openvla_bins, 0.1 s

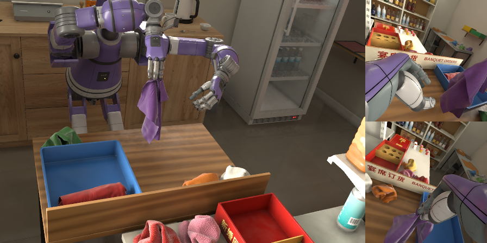R -85 -160 1324, -7 85 53, 13 53 -84, 0, tips 14 39 125, 23 46 124, 4 48 126, -13 47 122. L 47 -82 1471, -86 51 2, -30 -54 79, 30, tips 15 -24 124, 21 -69 126, 4 -70 125, -13 -70 122. Base. Camera 927, 16 -84 -52

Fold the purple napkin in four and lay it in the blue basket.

128 128 128 128 128 128 0 128 128 128 128 128 128 128 128 128 128 128 128 128 128 128 128 128 128 80 128 128 128 128 128 128 128 128 128 128 128 128 128 128 128
